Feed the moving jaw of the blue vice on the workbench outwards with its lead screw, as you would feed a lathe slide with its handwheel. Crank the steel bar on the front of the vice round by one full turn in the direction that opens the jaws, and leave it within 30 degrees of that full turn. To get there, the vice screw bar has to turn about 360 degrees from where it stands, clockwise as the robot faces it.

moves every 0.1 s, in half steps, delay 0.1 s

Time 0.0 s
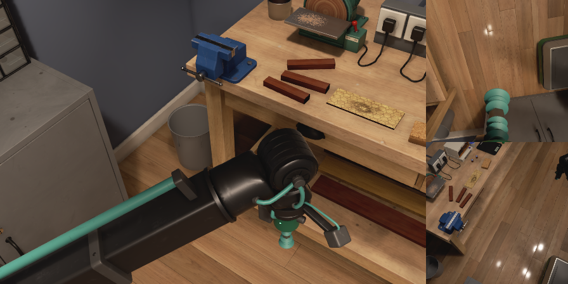C546 R519664351504600497445499417040e495625347

hold
R491504518500494494500
R478510543501486485500
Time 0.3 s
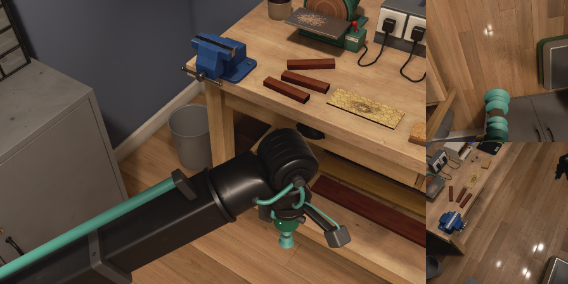C546 R519665351504600497445499417040e495625347

R463514571503478480500
R456518590504478478500
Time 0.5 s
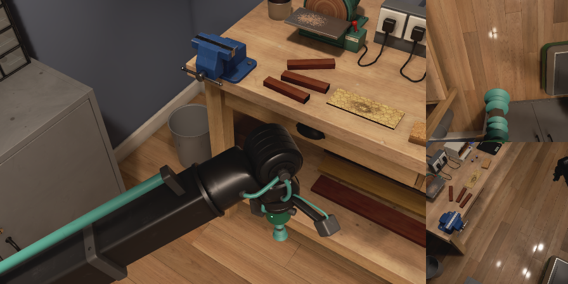C546 R516666357511599497450503413040e490626350

R451522601505478476500
R450524605503476475500
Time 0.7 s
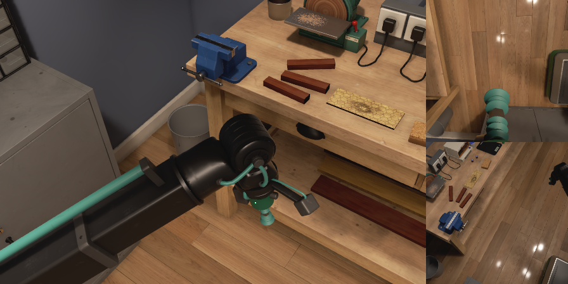C546 R511668367519598500458508410040e483629357

R453524604502476477500
R457522604504478478500
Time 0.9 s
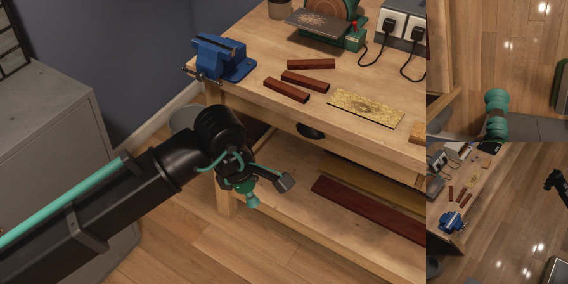C546 R506670378527596503467512406040e474632365

R456524607505478476500
R456524605505476476500
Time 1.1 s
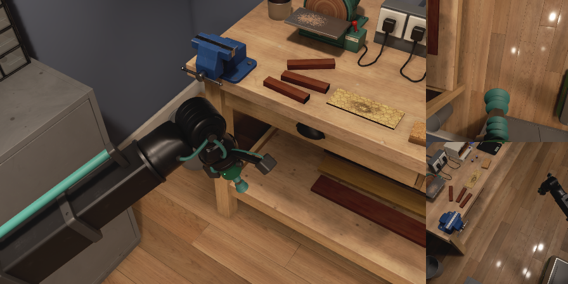C546 R502673389535594507476516404040e466635373

R460526607504476478500
R461526609504476478500
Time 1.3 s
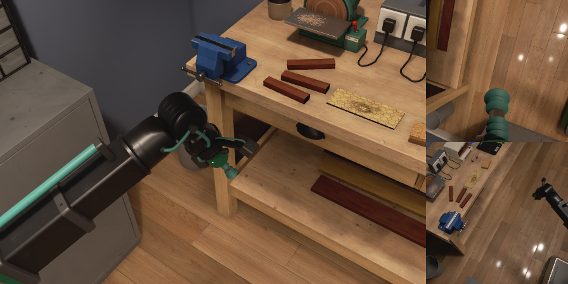C546 R497676400542590511486518403040e459639380

R465526606504478478500
R465526606504478478500
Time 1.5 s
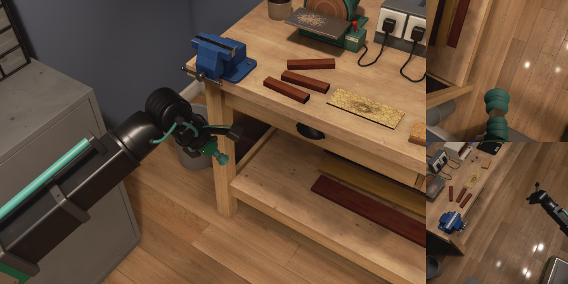C546 R493678412548586516496520402040e452643388

R469526606504478478500
R470528608504476478500
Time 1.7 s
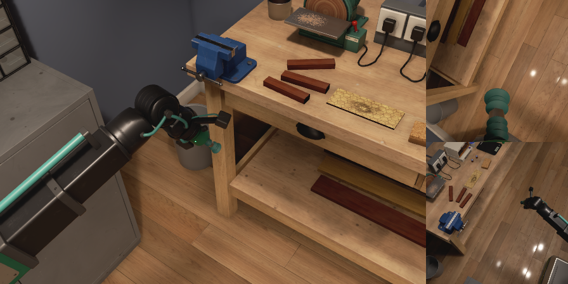C546 R489681423553582521505521402040e447647395

R471528611505476476500
R474528610503478475500
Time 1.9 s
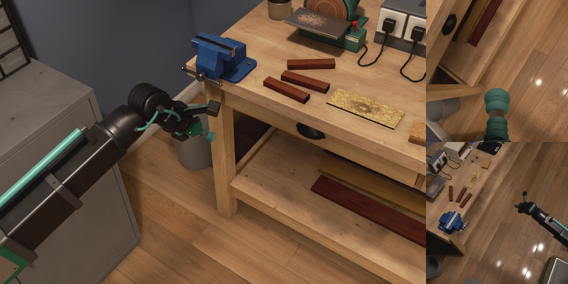C546 R486684435558577526515522404040e442652403

R475530612502476477500
R478532609504476478500
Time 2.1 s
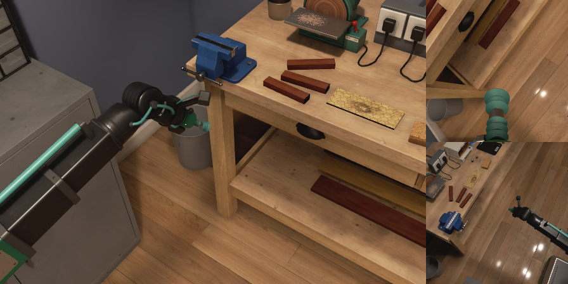C546 R484687446562571532525520405040e438656411

R482530611504476478500
R482532611504478478500
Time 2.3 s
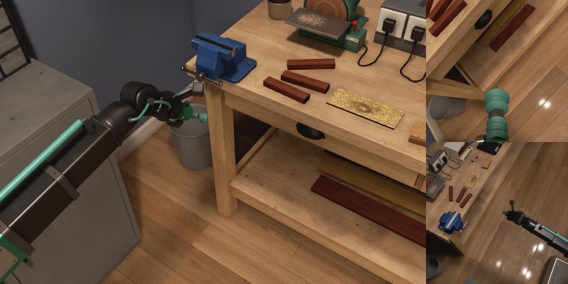C546 R481690458565566538535519408040e435661418

R487532610504478478500
R488532611505476476500
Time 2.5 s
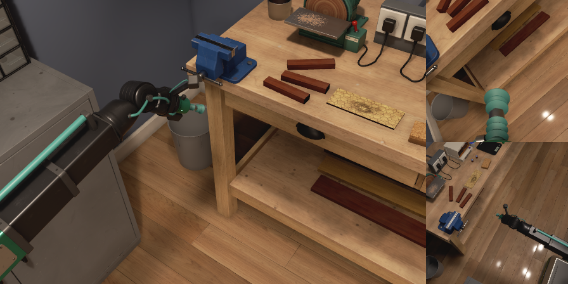C546 R480694470567560544543517411040e433666426

R493532610505476476500
R494532613504476478500
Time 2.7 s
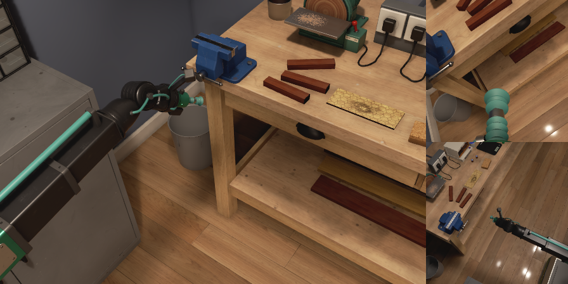C546 R479697481567554551552514416040e432672434

R497534612502478477500
R500536609502478477500
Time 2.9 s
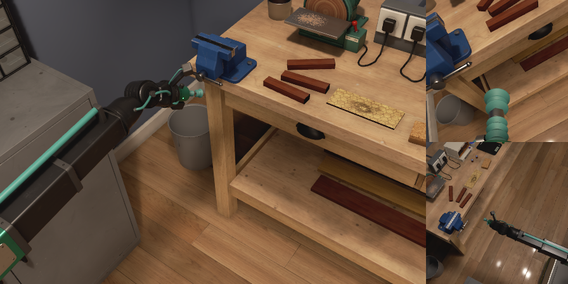C546 R478701493567548557560511421040e432677443

R502532599504476478500
R504528587504476478500
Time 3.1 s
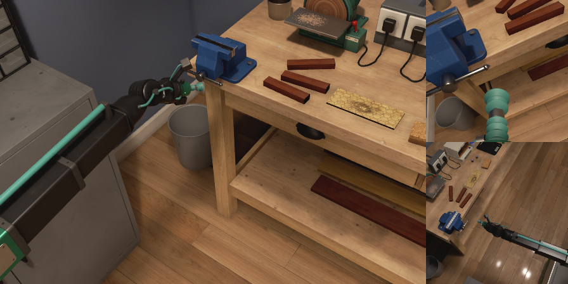C546 R478704505566541563567506426040e433683451

R503516555502484484500
R502508522501492492500
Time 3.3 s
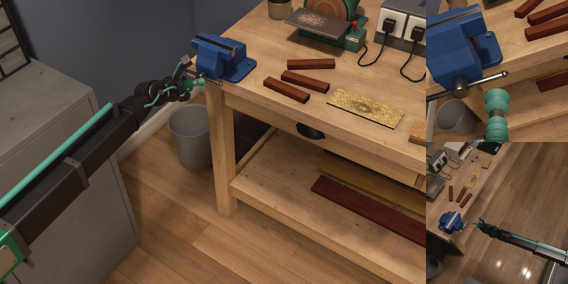C546 R479707513564536568573501431040e435688458

R500500504
hold
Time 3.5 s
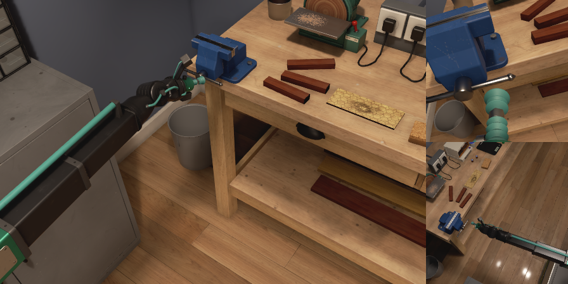C546 R479708515563534570574500433040e435690460

hold
hold
R513506518
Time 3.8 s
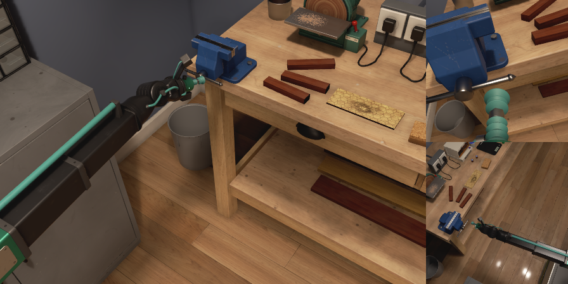C546 R479707515563534570574500433040e435690460

R527514536
R534518547
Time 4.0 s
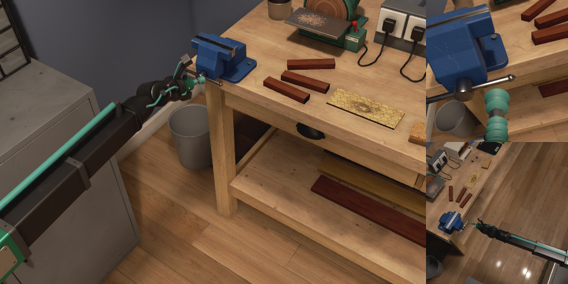C546 R480708516563534570574500433040e436691461

R533518544
R530516539
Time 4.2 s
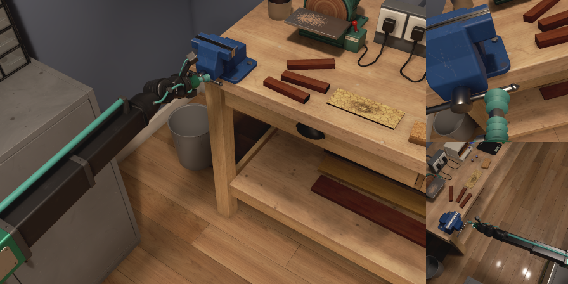C546 R483710521563534570574500433040e440692466

R530518535
R524516526
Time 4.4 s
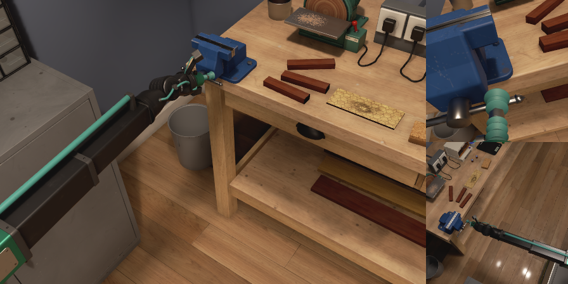C546 R486711525563534570574500433040e443694470

R518516515
R511524504
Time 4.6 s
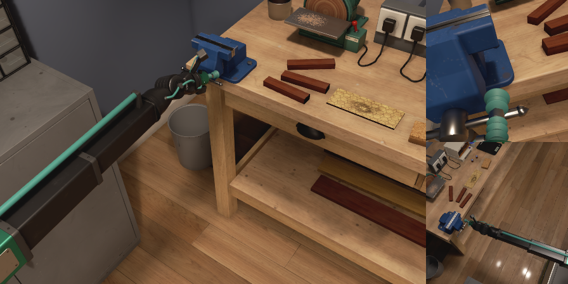C546 R489713528563534570574500433040e446695473

R508534496
R503542497
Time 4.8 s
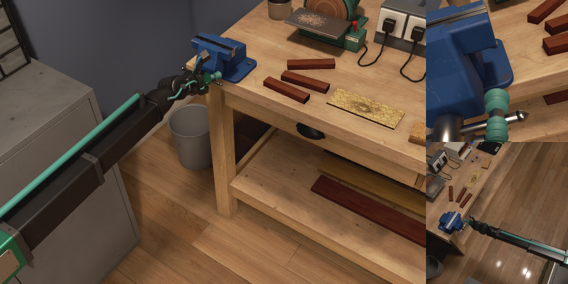C546 R491715528563534570574500433040e447698474

R497550501
R488562508
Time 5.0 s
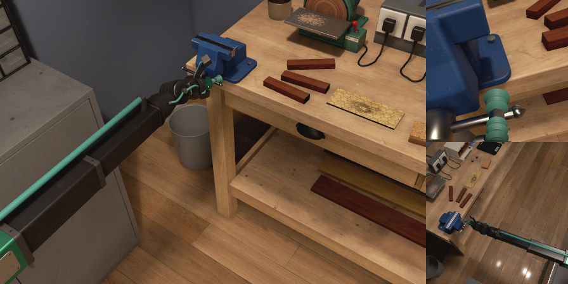C546 R491719528563534570574500433040e447701473

R474568518
R460560528
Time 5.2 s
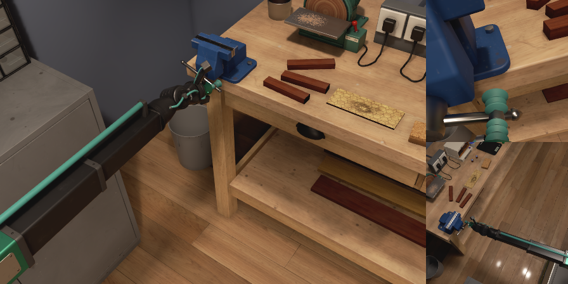C546 R490725529563534570574500433040e447706474

R451548535
R443530543
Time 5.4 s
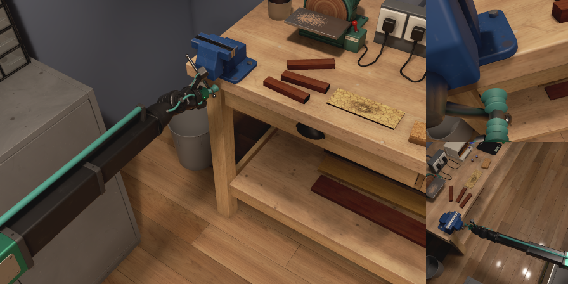C546 R486731531563534570574500433040e443711476

R438512547
R438490545
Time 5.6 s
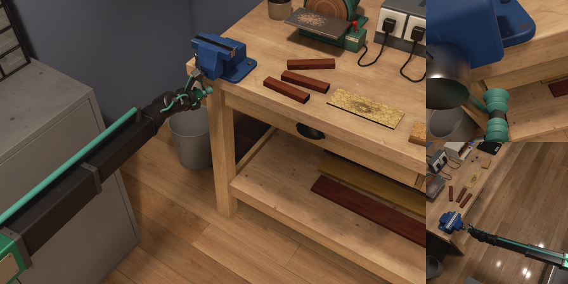C546 R481734535563534570574500433040e439714480

R441470544
R447450538
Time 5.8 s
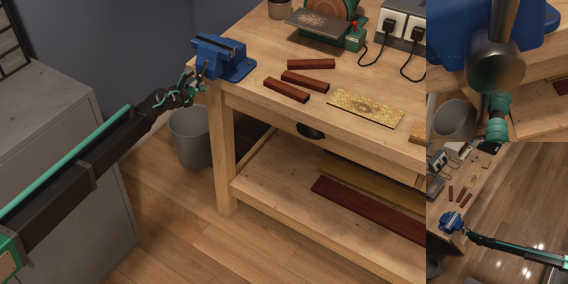C546 R475734539563534570574500433040e433714484

R458438531
R475426516
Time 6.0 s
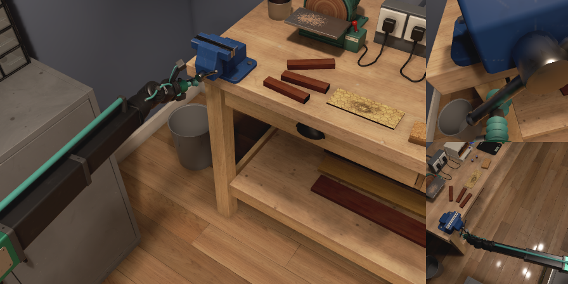C546 R470729543563535570574500433040e429710487

R493420502
R509420488
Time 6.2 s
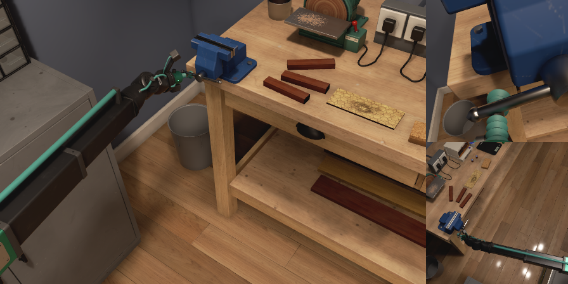C546 R467723546563535570574500433040e426704489

R521424478
R535436468
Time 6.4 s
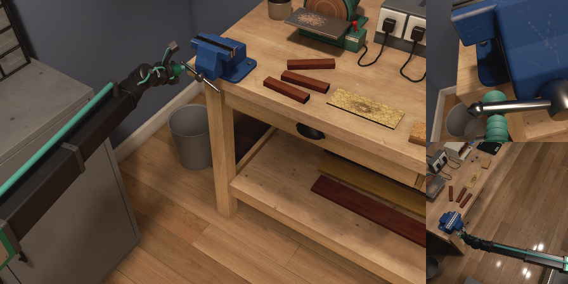C546 R468715545563534570574500433040e427697488

R545448459
R554470454
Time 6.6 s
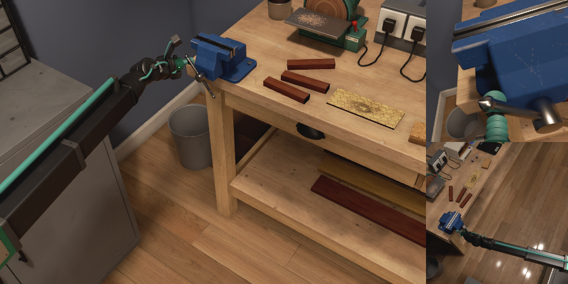C546 R471709542563534570574500433040e430692486

R559490450
R564514449
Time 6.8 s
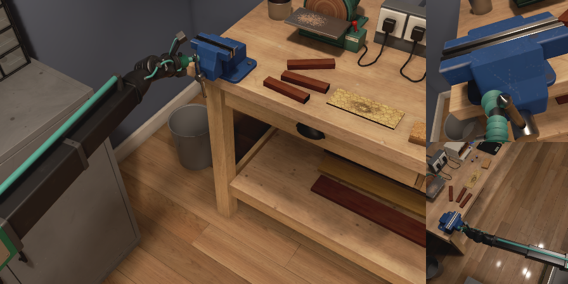C546 R476705538563534570574500433040e434688482

R558532453
R548546462
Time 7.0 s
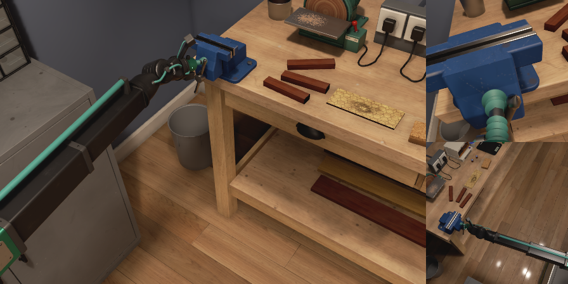C546 R482706533563534570574500433040e440689478

R534550472
R522546482
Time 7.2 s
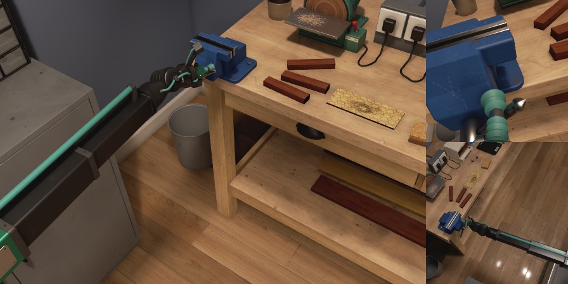C546 R487710529563534570574500433040e444693474

R510538491
R503522497
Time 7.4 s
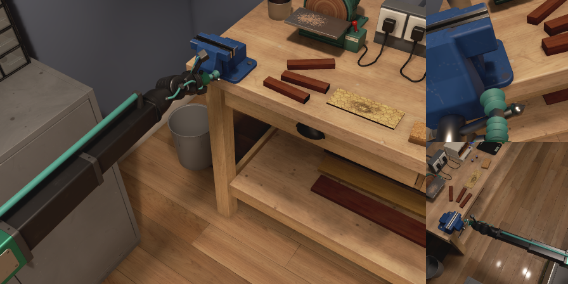C546 R490714527563534570574500433040e446697472

hold
hold
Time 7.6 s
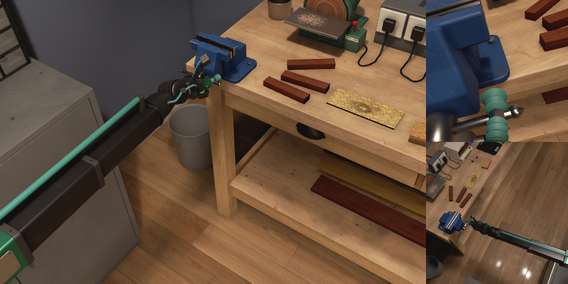C546 R490717527563534570574500433040e447699472

hold
hold
R496490500
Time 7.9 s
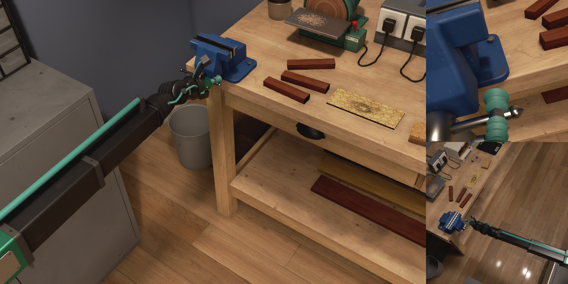C546 R490717527563534570574500433040e447699472

R488480498
R477472483
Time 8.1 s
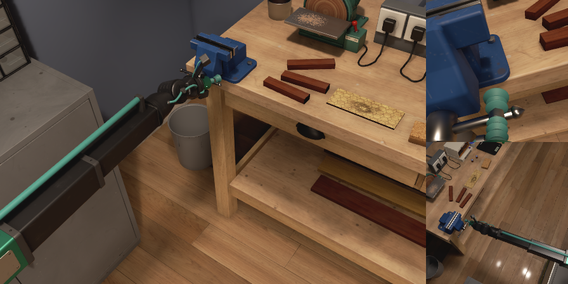C546 R490716527563534570574500433040e446699472

R464468465
R449464447
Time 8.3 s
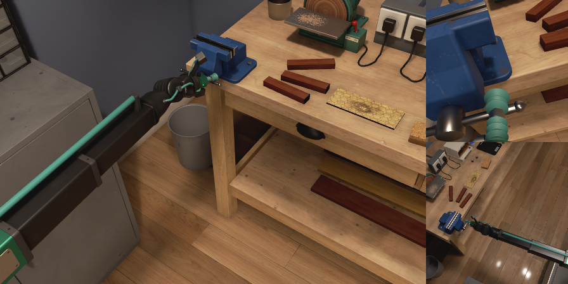C546 R487713525563534570574500433040e444696471

R438462432
R436466427
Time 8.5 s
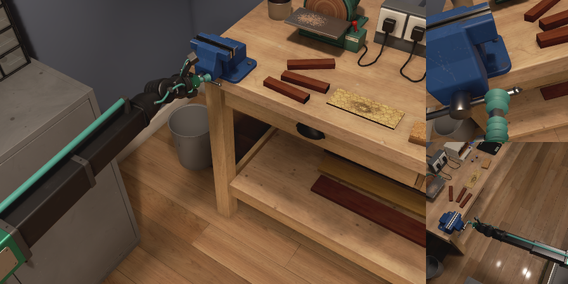C546 R481709519563534570574500433040e439693465

R442468433
R464480459
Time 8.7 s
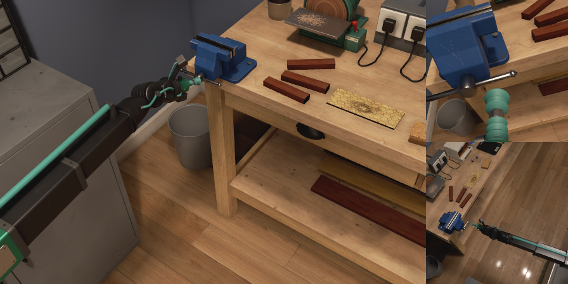C546 R474706511563534570574500433040e433690458

hold
hold
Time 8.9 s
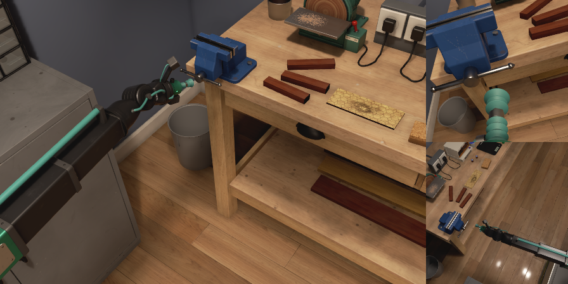C546 R471704507563534570574500433040e428687452

hold
hold
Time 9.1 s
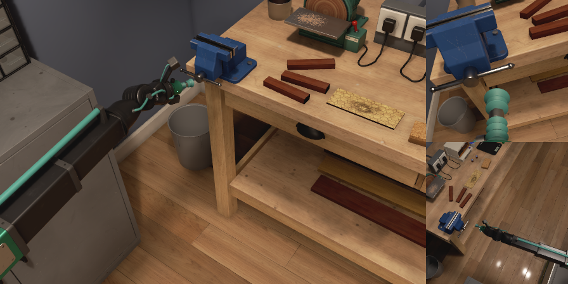C546 R471704508563534570574500433040e428687452

R500500500
hold
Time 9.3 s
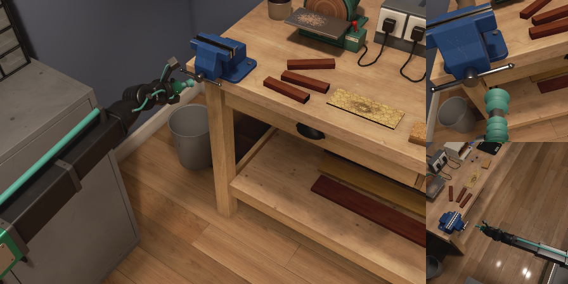C546 R471704508563534570574500433040e428687452

hold
hold
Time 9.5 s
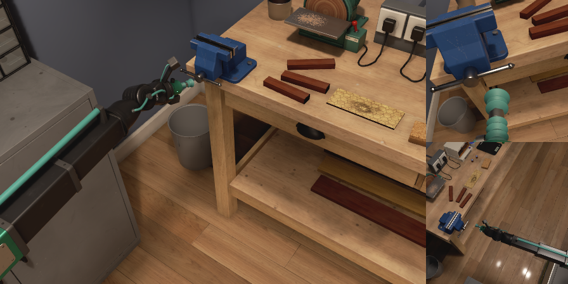C546 R471704508563534570574500433040e428687452

hold
hold
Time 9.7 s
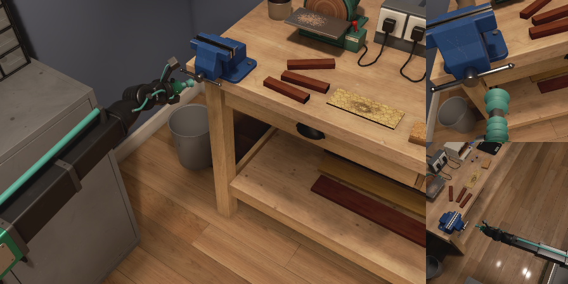C546 R471704508563534570574500433040e428687452

done
